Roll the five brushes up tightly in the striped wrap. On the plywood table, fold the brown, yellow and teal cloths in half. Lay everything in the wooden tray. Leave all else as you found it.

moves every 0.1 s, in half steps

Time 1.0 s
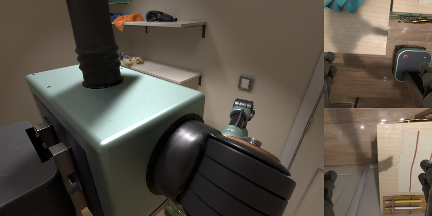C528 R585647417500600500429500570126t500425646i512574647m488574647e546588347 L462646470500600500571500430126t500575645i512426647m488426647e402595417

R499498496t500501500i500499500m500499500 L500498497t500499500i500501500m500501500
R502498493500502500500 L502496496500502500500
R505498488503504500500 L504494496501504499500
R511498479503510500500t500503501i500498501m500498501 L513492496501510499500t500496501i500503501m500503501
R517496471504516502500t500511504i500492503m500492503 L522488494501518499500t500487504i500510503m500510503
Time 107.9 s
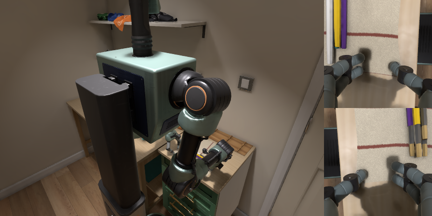C528 R561696431482593531572491569039t500473645i512528647m488530647e515627359 L519696474528595485428510431040t500527644i512472647m488469647e448627427

R501504501501500499500t500513497i500490498m500489497 L500506500t500485497i500512497m500513497
R503504503t500521493i500485495m500484495 L501506501t500476491i500518494m500519494
R504502504501500499500t500519494i500486496m500485496 L504504504503500497500t500479492i500516495m500517495
Rt500490503i500505502m500504502 Lt500511504i500493503m500494503
Rt500483506m500511504 Lm500488504
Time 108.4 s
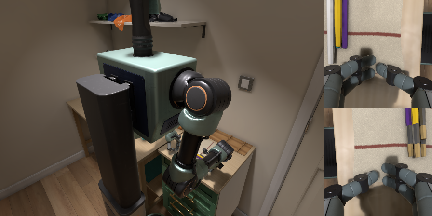C528 R562697432483593531572490569006t500490640i512514643m488514643e516627359 L520697474529595486428512431003t500508639i512488642m488488643e447627427

Rm500515505 Lm500487504
Ri500505501m500513503 Lt500510503m500491502
Rt500494502 Lt500510502i500498500m500497500
R500500500t500494502m500506501 L500500500t500510502
Rt500493502m500503501 Lt500511503m500501500
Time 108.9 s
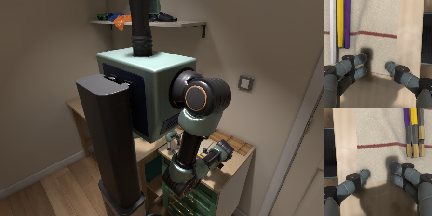C528 R562696432483593532572490569034t500477645i512525647m488530648e516627359 L520696475529595486428512431031t500523644i512475647m488474646e448627427

Rm500497500 Lt500509502
Rt500494501m500495499 Lt500508502
Rt500494501m500494499 Lt500508502
Rt500494501
hold
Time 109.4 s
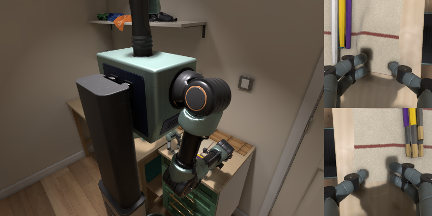C528 R562696432483593532572490569035t500473645i512525647m488525647e516627359 L520696475529595486428512431034t500527645i512475647m488475647e448627427

hold
R497500497501500499500t500494501i500501500m500500499 L496502496501500499500t500508502i500499500m500499500
R499498499503500497500t500492501i500504500m500503499 L497500497503500497500t500511502i500497500m500496500
R500496500506500495500t500492501 L497496497506500495500
R501492501508500491500t500492501i500505500m500505500 L499494499507500493500t500511501i500496500m500496500
R500492500506500492500t500493500m500504500 L500494500507500493500t500509500i500496500m500496500
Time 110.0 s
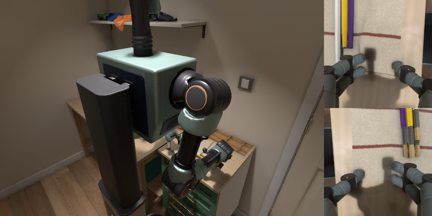C528 R562695432487593535571485568045t500466646i512529647m488528646e514626358 L520695475532594490429517432045t500534647i512472647m488472647e446626425

R499494501504500496500t500494500i500505500m500506501 L501496501t500508499i500495500m500496500
R500494503t500500499m500504500 L503496503502500496500t500506499i500495500m500495500
Rt500500499i500506500m500506500 L504496504t500505499i500494500m500494500
R500496500i500504500 L503496503t500498499
Rt500497500i500505500m500505500 L504496502t500498500i500494500m500494500
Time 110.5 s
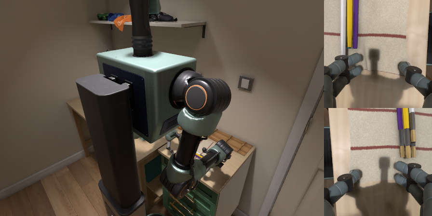C528 R563694433488592537571482568055t500462645i512535647m488535646e513626357 L521694476535593492429520432061t500543646i512465647m488465647e446626425

Ri500504500m500504500 L504496502i500496500m500496500
R499496499t500497500i500504500m500504500 L503498503t500502500i500495500m500495500
Rt500497500i500504500m500504500 L503498503t500502500m500496500
Rt500496500i500504500m500504500 L503496503t500503500i500496500m500496500
Rt500495500i500505500m500505500 L503496503t500503500i500496500m500496500
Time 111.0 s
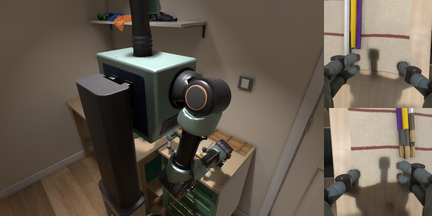C528 R563694433488592537571482568064t500459645i512540647m488540646e513626357 L522694477535593492429520432066t500542646i512460647m488459647e447626426

R499498499 L503498503t500504500i500496500m500496500
Rt500495500i500505500m500505500 L503498503t500505500i500495500m500495500
L503498503
R500498500t500495500i500505500m500505500 L501498501t500505500i500495500m500495500
Ri500504500 L501498501i500496500m500496500
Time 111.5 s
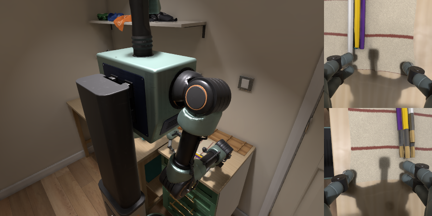C528 R563694433488592537571482568078t500452645i512547647m488547647e513626357 L523694478535593492429520432078t500548646i512453647m488453647e448627427

Rt500495500i500506500m500505500 L503498503t500505500i500495500m500495500
R500498497t500497500i500503500 L504498502t500503500
Rt500495500i500505500m500506500 L504498502t500505500i500495500m500495500
Rt500497500i500503500m500503500 L503498503t500503500i500497500m500497500
R500498500t500494500i500506500m500506500 L503498503t500505500i500494500m500494500
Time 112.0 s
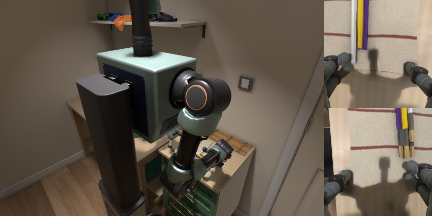C528 R563694433488592537571482568089t500446646i512552647m488553647e513626357 L524694479535593492429520432089t500554646i512447647m488447647e449627428

R501498501t500498500i500503500m500502500 L503498503499500501500t500503500i500497500m500497500
R503500503499500501500t500494500i500506500m500506500 L503500503t500506500i500494500m500494500
R503502503t500498500i500503500m500503500 L503502503499500501500t500503500i500497500m500497500
R503506503t500496500i500504500m500504500 L501504501t500504500i500496500m500496500
R501510501 L501506501
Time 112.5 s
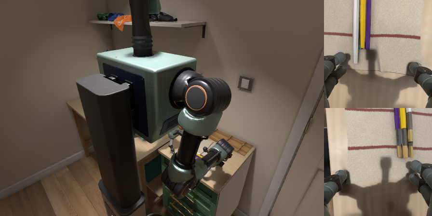C528 R564694434487592536571483568101t500441646i512559647m488559647e515627358 L525694480534594490429519432102t500560646i512441647m488441647e450627430

L500506500
R497506497t500499500
R497506497500500500500
Rt500498500 Lt500501500
hold
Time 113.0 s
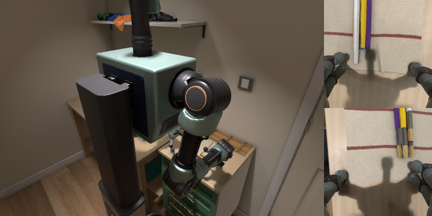C528 R564695434486593535571484568103t500440645i512560647m488560647e516627359 L526694480533594490429518432105t500562646i512440647m488440647e451627431

R499504499
R500504500 L499504499
R501504501t500498500 L500504500
R503504503t500498500 L501504501
R504504504 L503504503t500499500
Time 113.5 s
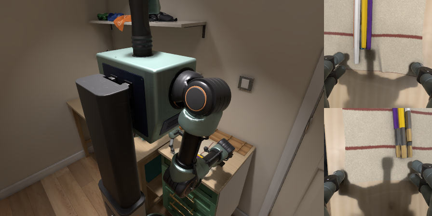C528 R565695434486593535571485568106t500437645i512560647m488560647e517627359 L526694481533594490429518432106t500563645i512440647m488440647e451627431

R507504505 L503504503
R507504505 L504504504
R507504505t500504501 L504504504t500496500
R508502506 L504502504
R509502508t500507502 L505502506t500494501
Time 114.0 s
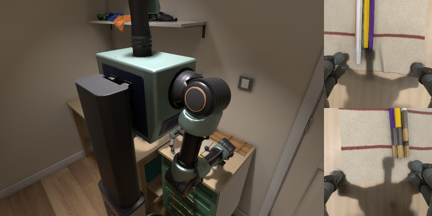C528 R566695436486593535572485568109t500434645i512560647m488560647e518627361 L527695481533594490429517432107t500564644i512440647m488440647e452628432

R508504506t500508502 L507502505t500494501
R507504507 L505502503
R507504507t500509502 L505502503501500499500t500494502
R507504507t500510502 L505502503
R507504505t500510501 L504502504
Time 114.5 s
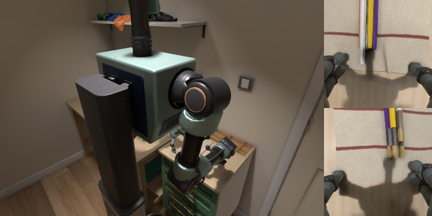C528 R567695437486593535572485568107t500435645i512560647m488560647e520627362 L528694482533594490429517432105t500562645i512440647m488440647e453628434

R505504503t500510501 L503504503
hold
hold
R501504501
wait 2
R503502503t500504501 L499502499
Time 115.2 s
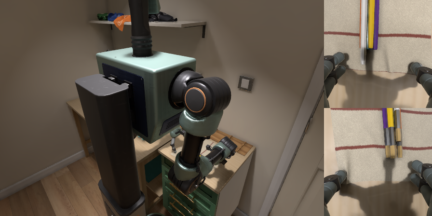C528 R568695438486593535572485568102t500440645i512560647m488560647e521628362 L528694483533594489429517432105t500561646i512440647m488440647e453628434

L497500497
R503502503t500503501 L501500499
R503502503t500502501 L503500500
R503502503 L504500502
R503502503t500502501 L503500503t500499501
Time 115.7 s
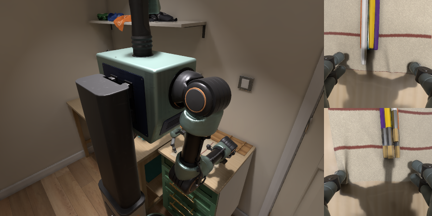C528 R569695438486593535571485568103t500439646i512560647m488560647e521628363 L529694483533594490429518432103t500560646i512440647m488440647e453628434

R503502503 L504500504t500499500
R503502503 L504500504
R503502503 Lt500499500
R503502503 L503500503
R503502503t500504500 L503500503
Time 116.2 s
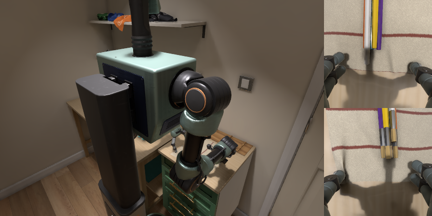C528 R569695439486593535571485568105t500438646i512560647m488560647e522628363 L529694484533594490429518432104t500560646i512440647m488440647e454628435

R503502503 L505500503t500499500
R503502503 L504500502t500500499
R503502503 L504500502t500500499
R503502503 L503500503
R503502503 L503500503t500500501
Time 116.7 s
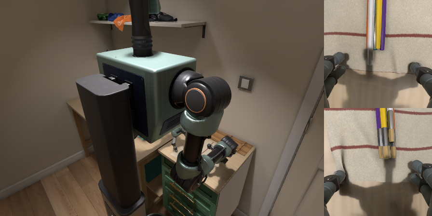C528 R570695440486593535571485568104t500438645i512560647m488560647e523628364 L530694485533594490429518432104t500561645i512440647m488440647e455628436

Lt500500501
hold
hold
R499502499t500504501i500499500m500499500 L497498497
Rt500510502i500494501m500494501 L492494494
R497502497t500519501i500487501m500487501 L487492488
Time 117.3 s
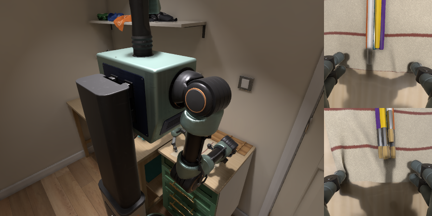C528 R570695440486593535571485568099t500441646i512557647m488557647e523628364 L530694484533594490429518432104t500561646i512440647m488440647e454628435

R496502496t500522501i500485501m500485501 L484492482
R496504496t500526499i500482500m500482500 L480496478
R496504496t500519498i500486499m500485499 L475498474
R496502496t500514497i500489498m500488498 L472500471
R495500497t500483500i500508499m500509499 L473500473
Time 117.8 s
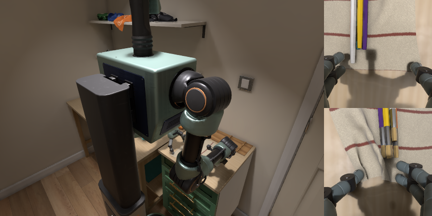C528 R569696439487592536571484568048t500470644i512536647m488535647e522628363 L524693478534594490429518432104t500561646i512440647m488440647e449627429

R495498497t500480501 L479502479
R496498496t500494501i500501500m500501500 L485504486
R495504494t500494500i500503500m500503500 L493504493
R495504494t500499500i500500499m500500499 L497506497
R495504494i500501500m500501500 L499506499
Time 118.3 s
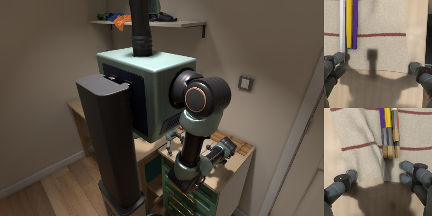C528 R569695439487592536571484568070t500457646i512544647m488544647e521627363 L521694475534594490429518432104t500561646i512440647m488440647e447626425

R493504493t500499500 L500506500
R493504493499500501500t500505500i500496500m500495500 L501506501
R492504494t500511499i500491500m500491500 L503506503t500500499
R493504495t500519496i500484498m500484498 L504504504
R497504497t500522495i500482497m500482497 L505504506t500499500
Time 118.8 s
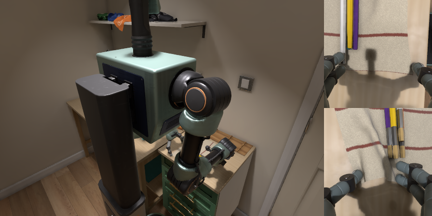C528 R567696437486593535572485568044t500472643i512533646m488532646e520627362 L522695476533594489429517432107t500564644i512440647m488440647e448627427

R497502497t500495501i500500501m500501500 L505504506
R496500496t500490503i500504501m500504501 L504502507t500496502
R495498497 L505502509t500494502
R493502495t500497501i500499500m500499501 L507502507t500493502
R495502494t500499501i500499500m500500501 L507504507t500492502
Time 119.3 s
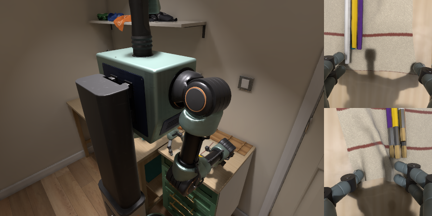C528 R567696437487592536572484568046t500469645i512533646m488532646e519627361 L523695478532594489429517432109t500565645i512440647m488440647e449627428

R495504494t500506500i500495500m500495500 L507504507t500492502
R496504496t500515497i500488498m500488498 L507504507t500491502
R496504496t500524492i500480495m500480495 L507504507t500491502
R497502497t500524491i500480494m500480494 L507504507
R496500498t500513496i500487497m500488497 L508504509t500491502
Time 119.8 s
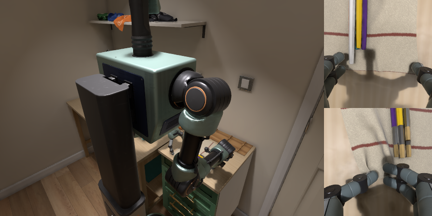C528 R566697435486593535572485568002t500494637i512513642m488513642e518627360 L525695479532594489429516432106t500563645i512440647m488440647e450627430

R496500498t500500502i500497501m500497501 L508504509t500491501
R496500496t500482508i500510505m500510505 L507504507
R496498496 L505504506
R496500496499500501500t500489505i500506503m500506503 L505504506
Rm500501501 L507504507t500496501
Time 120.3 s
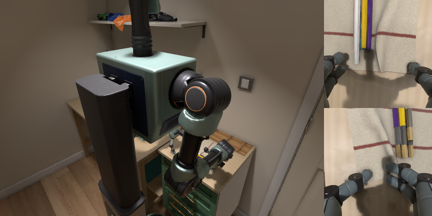C528 R565696435486593535572485568021t500482644i512520646m488520646e517627360 L526695481532594489429517432102t500559646i512440647m488440647e451627432

R496502496t500501501i500498500m500498500 L507504507
Rt500507498i500493498m500493498 Lt500496501
Rt500509497i500492497m500491497 L503504503t500496501
Rt500505499i500495499m500494499
Rt500499501i500500501m500500501 Lt500496501
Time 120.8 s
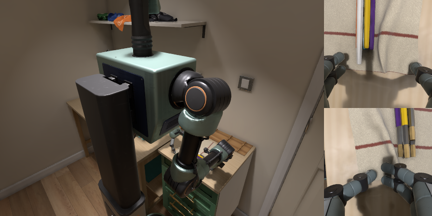C528 R564697434486593535572485568006t500489643i512513644m488512645e517627360 L527695481532594489429517432104t500561646i512440647m488440647e452628433

Rt500490503i500506502m500507502
Ri500506502m500508502
Rm500507502 Lt500496501
Rt500494502m500503501
Rt500494502 Lt500496500
hold
Rt500494502 Lt500498500i500500499m500501500
